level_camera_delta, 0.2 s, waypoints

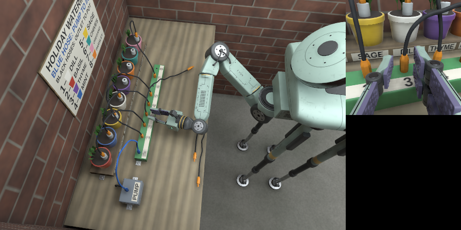R -102 1054 541, -91 20 37, 37 -2 93, 28. Base. Camera 1131, 0 89 45, 100 0 0

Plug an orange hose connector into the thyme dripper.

R528492487495491487500 B500500500
